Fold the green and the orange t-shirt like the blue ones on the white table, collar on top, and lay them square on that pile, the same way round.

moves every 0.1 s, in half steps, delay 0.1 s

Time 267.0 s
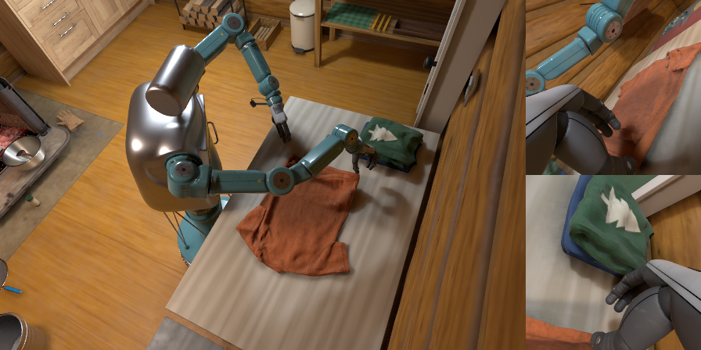C557 R568788439502595468587514548040t515519624i521575626m504574625e489742399 L492784481515590460466543584040t515481624i521425625m504425625e446715572

R496474499514504493500 L507468514507476506500
R494472499514506493500 L507468514507474506500
R494472501514506493500 L507466512507474506500
R492474500514506493500 L506470510507474506500
R490472500516506494500 L506472510509474506500
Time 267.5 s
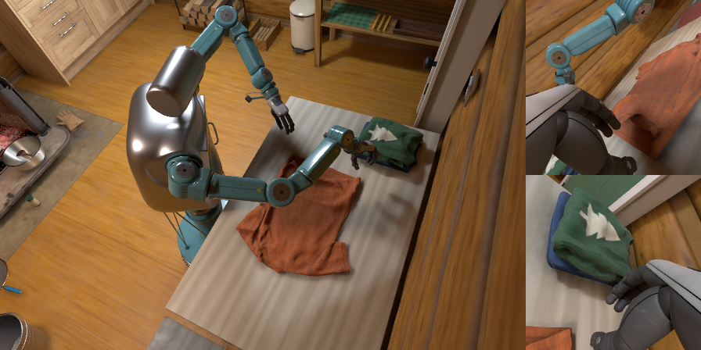C557 R566781439508598480590502544040t515519624i521575626m504574625e488743390 L494775485518594470445535576040t515481624i521425625m504425625e442708575

R488472499515506496500 L506474508509476506500e498468491
R486472499514506495500 L507474506507476506500e501468488
R484472498514506493500 L505476505507474506500
R482474498514506493500 L505478505507474506500
R480470499514506493500 L506480501507474506500
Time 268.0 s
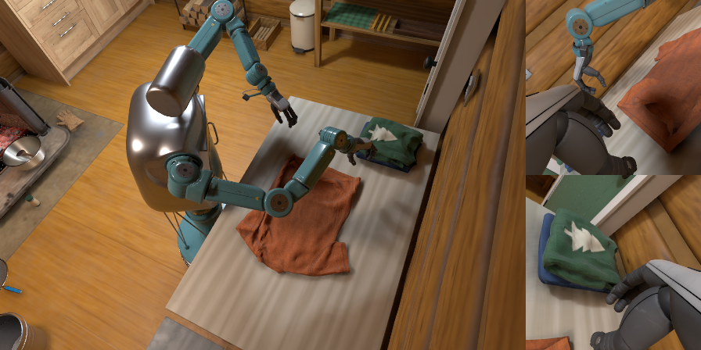C557 R563774439513599493592490539040t515519624i521575626m504574625e487745382 L496769488518596481427527563040t515481624i521425625m504425625e441701573

R478470497514506493500 L506484501509474506500
R478472497514506495500 L504486499507478506500
R479476495512506495500 L502490499507480506500
R483482496509504496500 L502494499505484503500
R486486497507502498500 L502496499504488501500
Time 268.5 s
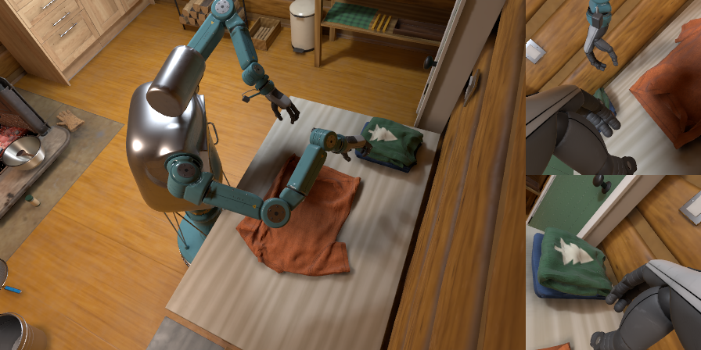C557 R558767439518598503593482533040t515519624i521575626m504574625e484748375 L497766488516598490415519549040t515481624i521425625m504425625e444695568

L502498500502494500500
R498498501
L500500500
hold
hold
B500501497
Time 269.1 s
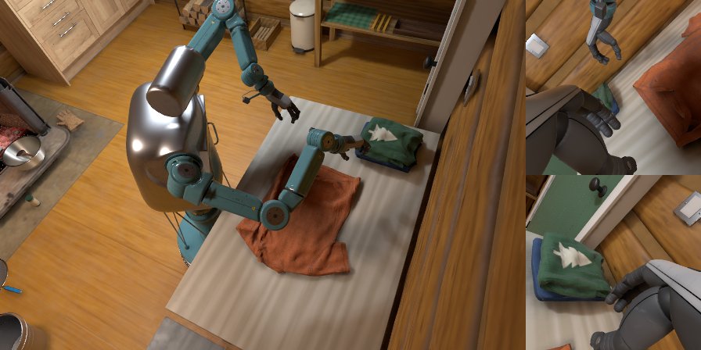C557 R556765439520598506593480531040t515519624i521575626m504574625e484748373 L497765488516598492412518544040t515481624i521425625m504425625e445694567

B499503488
B497506475
B495510461
B494513450
B493516441
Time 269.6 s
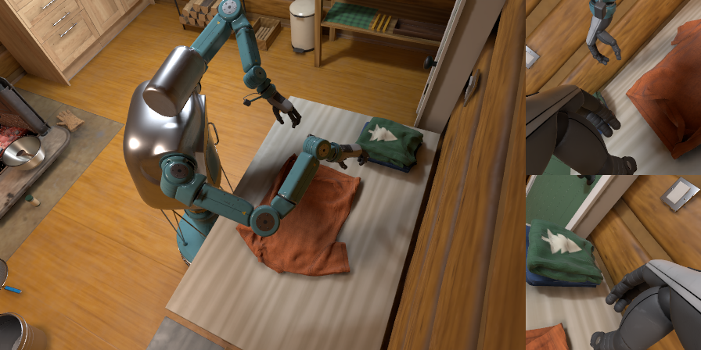C557 R553765426520598504595480523040t515519624i521575626m504574625e476748369 L498765481515598491416518552040t515481624i521425625m504425625e451694565

R500500500 B493517434
B493518429
B492519427
B492519427
B493518430
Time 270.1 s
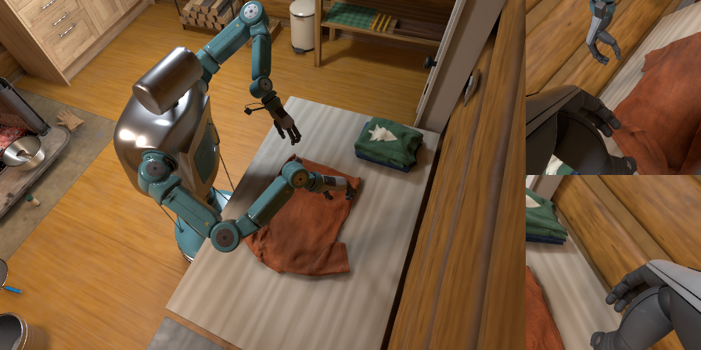C557 R535765393520598499598480497040t515519624i521575626m504574625e447748358 L497765460512598487433518572040t515481624i521425625m504425625e473694553

B493517436
B494515444
B495512453
B496509465
B497506477
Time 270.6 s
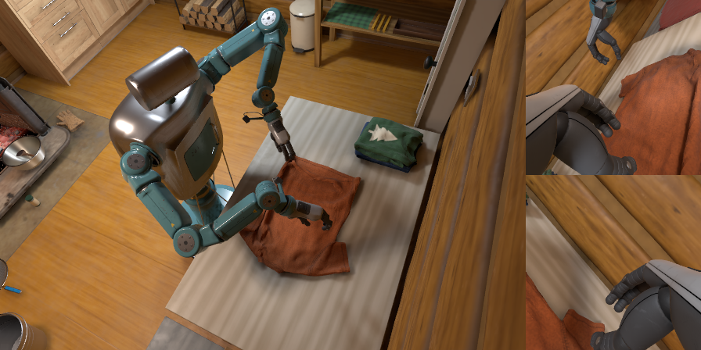C557 R516765371520598495595480477040t515519624i521575626m504574625e420748354 L493765445510598485449518584040t515481624i521425625m504425625e490694539

hold
hold
hold
hold
hold
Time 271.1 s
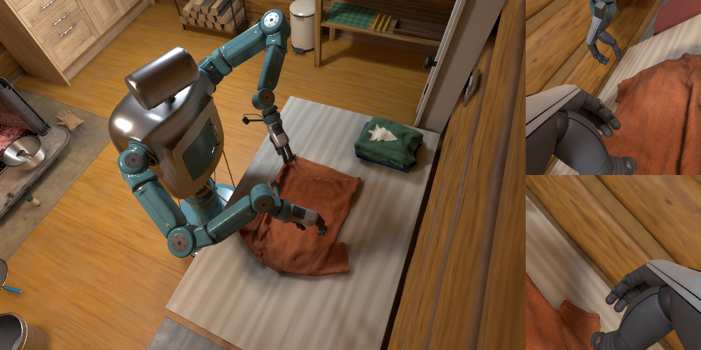C557 R512765367519598494594480473040t515519624i521575626m504574625e415748355 L491765442509598484453518586040t515481624i521425625m504425625e493694536

hold
R500488500e502502511 L498490500e509528513
R498470501e503498523 L498472500e514554526
R498454501e503486530 L500456502e512558528
R500448502e505478532 L500448502e505550522
R500452498e503474530 L500452500e499540514
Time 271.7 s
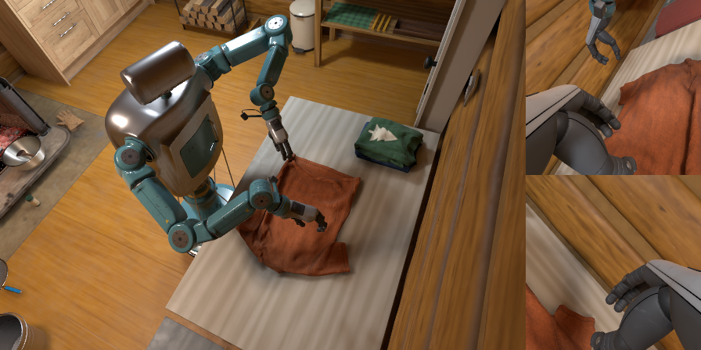C557 R512758368520598494594480473040t515519624i521575626m504574625e416747358 L491758442509598484453518586040t515481624i521425625m504425625e495702540

R500460498e501474529 L502458500e496538507
R500472500e499478529 L502468499e493538502
R502488500e500490527 L502486499e492548498
Re500502516 Le494540499
hold
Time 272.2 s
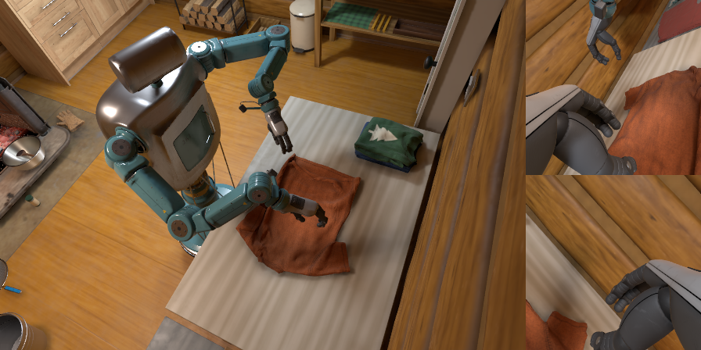C557 R512750368519598494594480473040t515519624i521575626m504574625e416741366 L491750442509598485453518586040t515481624i521425625m504425625e494712541

hold
hold
hold
R502506507500496502500 L505504497500496500500t500505500i500495500m500495500
R505512512498492501500 L514510491501492502500t500510500i500490500m500490500
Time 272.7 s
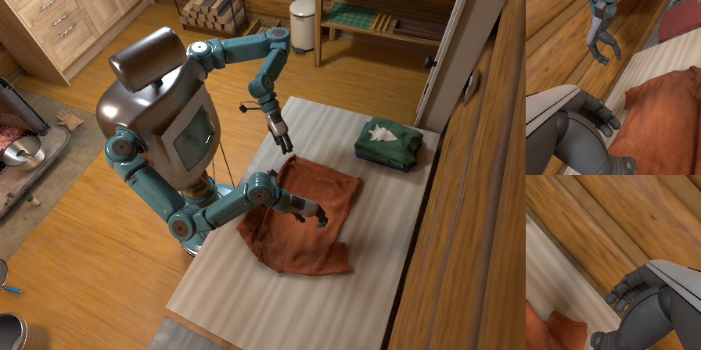C557 R512750367519598494594480473040t515519624i521575626m504574625e416742367 L491750442509598484453518586040t515481624i521425625m504425625e494715541

R506520518495488503500 L522518485503486503500t500515500i500485500m500485500
R507528522495484505500 L527524482503482503500t500517500i500484500m500483500
R510536527493482504500 L530530478503478503500t500513500i500488500
R511540529493480504500 L532534479503474505500
R510544527492478506500 L532540479503474505500
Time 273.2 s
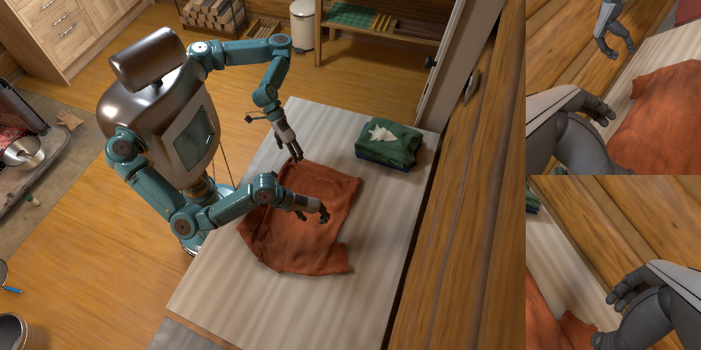C557 R514757373517598491598482487040t515519624i521575626m504574625e417743368 L498756437508599489439514578082t515502624i521404626m504405626e495718535

R508546525492478506500 L532542479503474505500m500499500
R508548525492480506500 L529544480505474505500
R509550523492480506500 L527548482505474503500
R507550520492478506500 L527550482503476503500
R508552518494478507500 L525552483503476505500e496520464
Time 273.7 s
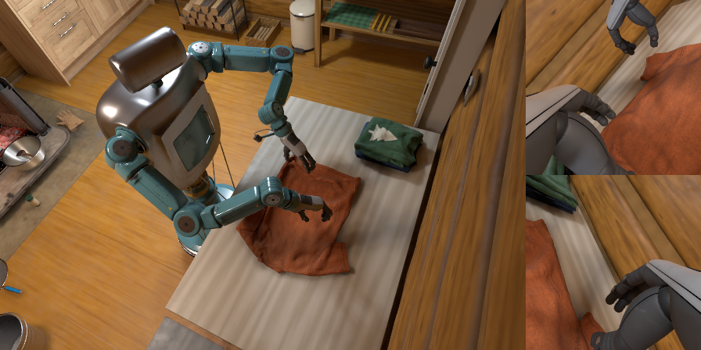C557 R516770379513598487599488507040t515519624i521575626m504574625e418745372 L506768432505600494422508562085t515503624i521403626m504403625e495723525

R506554516493478504500 L524554485503474505500e495520462
R506554516493480504500 L522556487503474503500e492524463
R505556514492480506500 L519558488505474503500
R505556512492480506500 L519556488503476505500
R504558509493480504500 L519560490503478505500
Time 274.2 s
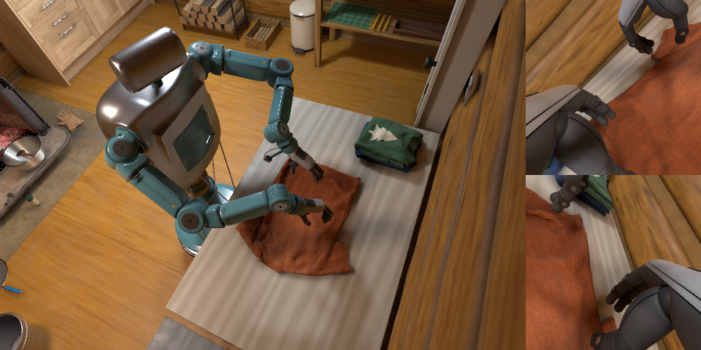C557 R518785383510598482596495527040t515519624i521575626m504574625e419747375 L511783429502600499409502542085t515503624i521403626m504403625e493730515

R504560509493484502500 L516562492501480502500
R502560509495488503500 L512562493500482500500
R501554504495490503500 L509558496500486500500
R501544502496492501500 L509548498500490498500e490518483
R501532502498494501500 L505536497500492498500e493510486
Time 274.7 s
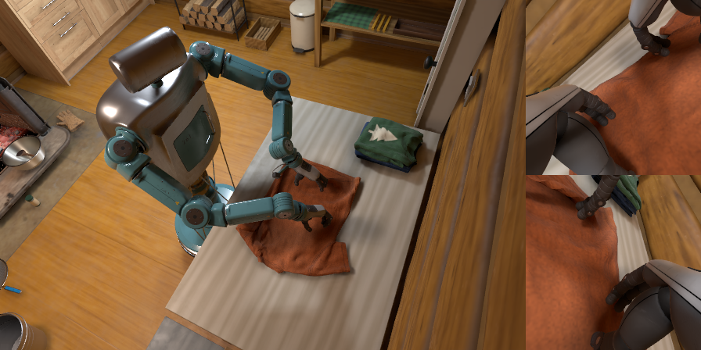C557 R519800385510597479592499539040t515519624i521575626m504574625e421749380 L515799427500600500404500527085t515503624i521403626m504403625e489738507

R500516500 L502518499
R500504500 L500506500
L500500500
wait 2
R500500500
R500504498
R500508498
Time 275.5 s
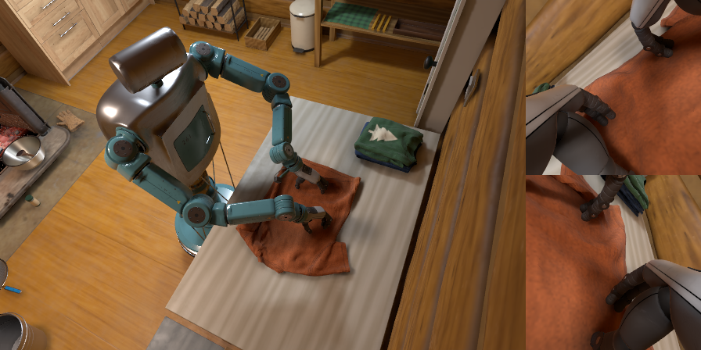C557 R519803385510597478591500541040t515519624i521575626m504574625e422749381 L516802427501600500403500524085t515503624i521403626m504403625e488739505

R500508498
R500506498
R500508498
R500508498
hold
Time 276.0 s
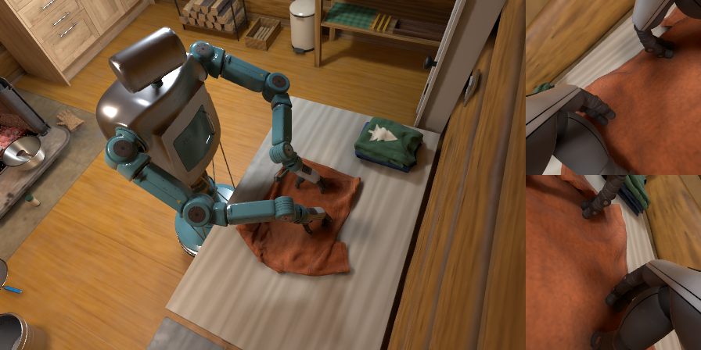C557 R519804385510597478591499541040t515519624i521574625m504574625e422749382 L516802427501600500403501524085t515503624i521403626m504403625e488739505

R499508498i500501500
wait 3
R499510498i500502500
L500502500
hold
hold
L502502499
Ri500503501 L501504502
L498504508
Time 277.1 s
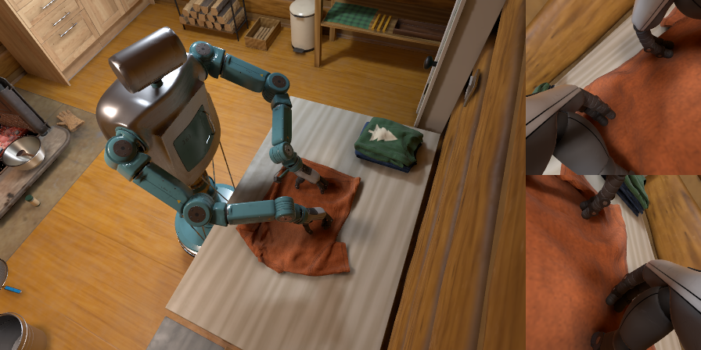C557 R519804385511597479591499541040t515519624i521573625m504574625e422750382 L516802427501600500403501524085t515503624i521403626m504403625e488740505

L498502516
Rt501500501 L496502524
Ri500503501 L497504530
Ri500504501 L494504534
L494504535
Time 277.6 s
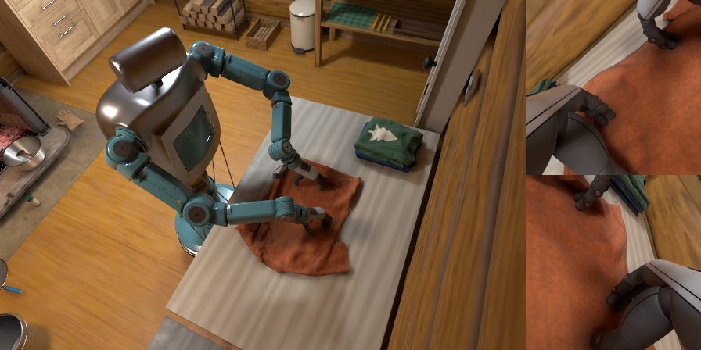C557 R519804385511597479591499541040t515519625i521573625m504574625e422750382 L515803432501600500403501524085t515503624i521403626m504403625e489740510

L493504537
L494504535
L495504536
Ri501504501 L495504536
L493504537
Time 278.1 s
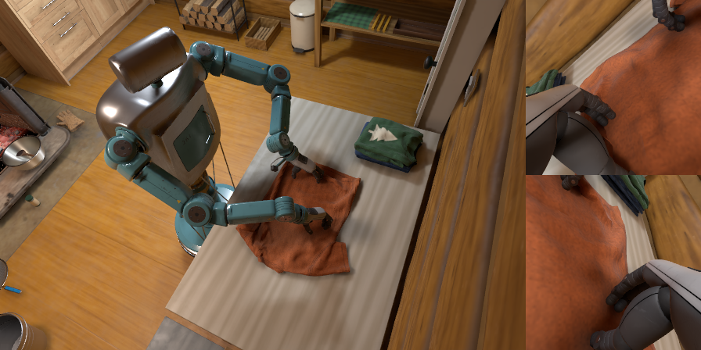C557 R519804385511597479591499541040t515519625i521574625m504574625e422749382 L513804442501600500403501524085t515503624i521403626m504403625e489741520

Rt500500499 L493504537
L494504535
Rt500499499 L495504536
L495504538
Ri501504500 L493504537
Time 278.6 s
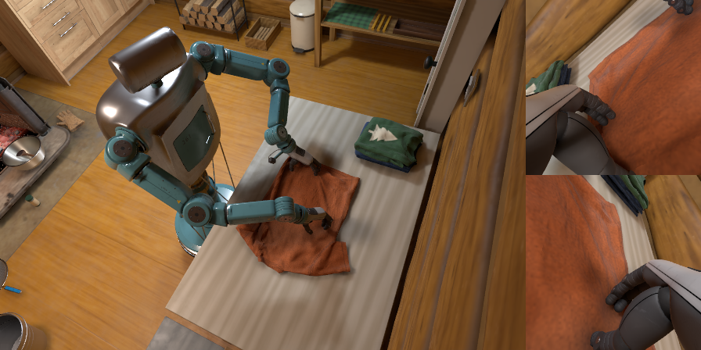C557 R519804385511597479591499541040t515519624i521574626m504574625e422749382 L511804451501600500403501525085t515503624i521403626m504403625e489741530

Rt500500501 L493504537
L493504537
L495504538
L495504538m499501500
L493504537t499501500
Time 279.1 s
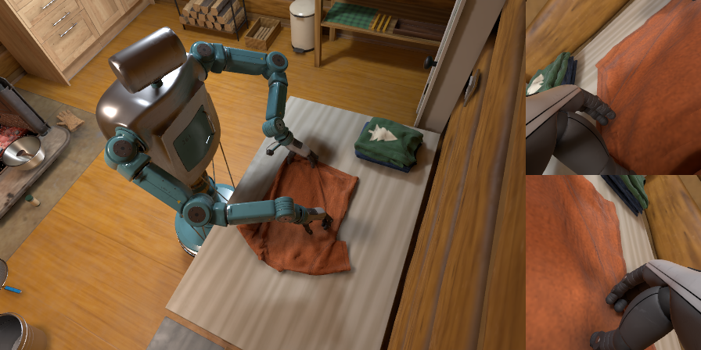C557 R519804385511597479591499541040t515519625i521575625m504574625e422750382 L509804461501600500403501525085t516503624i521403626m505402625e487740539

Ri500503500 L493504539
Ri500502500 L493504539t498501500
Rt500500499 L495504536
Ri500502501 L494504534t495502500
L495504530
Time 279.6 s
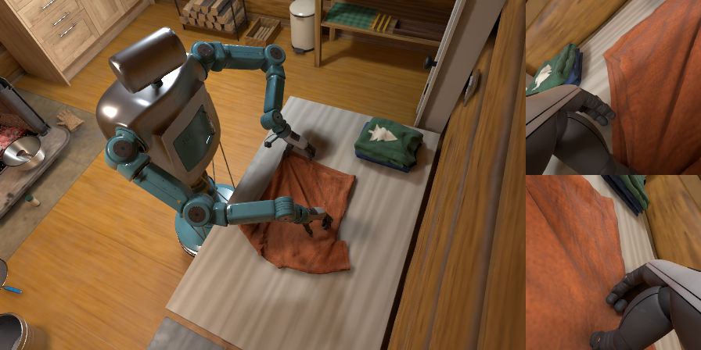C557 R519804385511597478591499541040t515519625i521575625m504574625e422749382 L507804470501600500403501524083t518502625i521403626m504403625e485738548

Rt499500500 L496506524t494502499
L499506514t495502499
Lm501500500
Ri501502501 L501504502t495502499
L502502500
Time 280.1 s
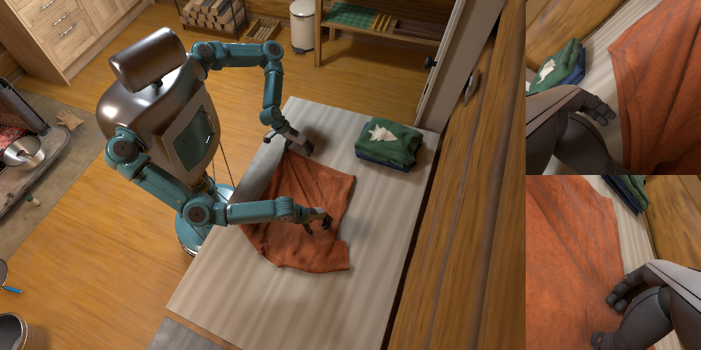C557 R519804385511597479591499541040t515520624i521575625m504574625e422750382 L506804475500600500403500524085t515503625i521403626m504403625e483737553

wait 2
Ri500502500 Lt500499500
hold
R497506497t500496501i500506500m500504501 L502498499t502495500i500503500m500504500
R497496497t500495501i500508500m500505501 L502486499t502490501i500509500m500509500
R497480497i500508500 L503470497t502487501i500511500m500512500
R496462499i500505500m500502500 L501456494t501487500i500511500m500512500
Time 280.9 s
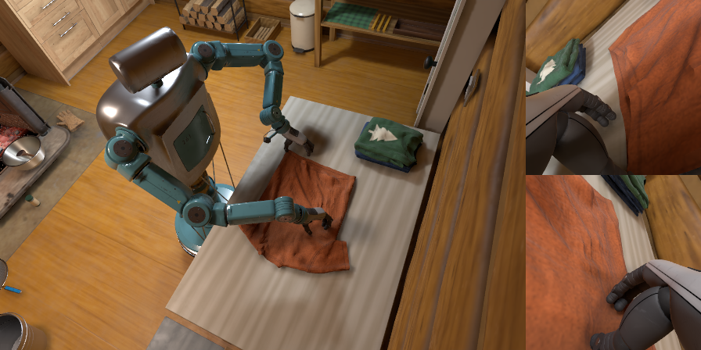C557 R519804385511597478591499541044t515518624i521577626m504576625e422750381 L506804476500600500403500524081t513501624i521405626m504406625e484737553

R492454498i500499500 L500452490500504500500t501498500i500499500m499500500
R484460496501494502500i500497500 L503456480502516499500t501491500i500506500m500503500
R472466495505488503500 L504464468502526499500t500499500i500503500m500504500
R457472492507486506500 L503472453504532499500t500497500e518482476
R443474490507486506500i500499500 L502474441505534497500t500496500i500503500m500502500e522484462
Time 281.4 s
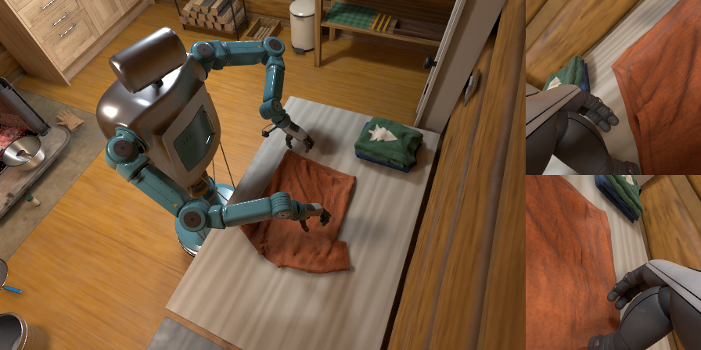C557 R515794384510597480590500545050t515515625i521580626m504579626e419749376 L507793471501600501406501534053t515486625i521418626m504418625e486732552

R435476488507486506500 L500476430505534497500t501482498i500512499m500505499
R429480489509484506500 L500480422505534497500t500501500i500501500m500501500
R426484490509484506500 L500484416505534497500t500505500i500498500
R429488495507486506500 L500486414503534497500
R436490499507486506500 L500488414503534497500
